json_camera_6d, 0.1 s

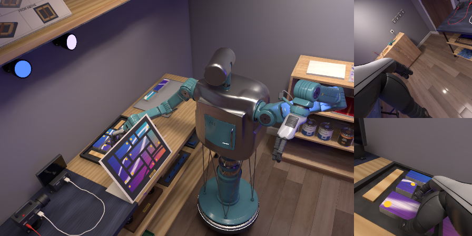R -387 183 1810, -14 96 25, -88 -23 41, 33, tips 15 14 124, 15 78 125, 6 45 63. L 385 110 1023, 9 78 62, 61 -54 58, 96, tips 15 12 123, 21 -106 124, 4 -106 125. Base. Camera 1271, -9 -77 -63
{"right": {"position": [-0.387, 0.183, 1.810], "rotation": [-0.449, 0.168, -0.878, -0.883, -0.233, 0.408], "gripper": 0.033, "thumb": [0.015, 0.014, 0.124], "index": [0.015, 0.078, 0.125], "middle": [0.006, 0.045, 0.063]}, "left": {"position": [0.385, 0.110, 1.023], "rotation": [-0.786, -0.330, 0.522, 0.611, -0.538, 0.581], "gripper": 0.096, "thumb": [0.015, 0.012, 0.123], "index": [0.021, -0.106, 0.124], "middle": [0.004, -0.106, 0.125]}, "base": [0.000, 0.000, 0.000]}

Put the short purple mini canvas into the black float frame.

{"right": {"position": [-0.387, 0.178, 1.806], "rotation": [-0.450, 0.168, -0.877, -0.883, -0.232, 0.408], "gripper": 0.035, "thumb": [0.015, 0.013, 0.124], "index": [0.015, 0.079, 0.125], "middle": [0.006, 0.045, 0.063]}, "left": {"position": [0.385, 0.109, 1.023], "rotation": [-0.786, -0.330, 0.522, 0.611, -0.538, 0.581], "gripper": 0.096, "thumb": [0.015, 0.012, 0.123], "index": [0.021, -0.106, 0.124], "middle": [0.004, -0.106, 0.125]}, "base": [0.000, 0.000, 0.000]}
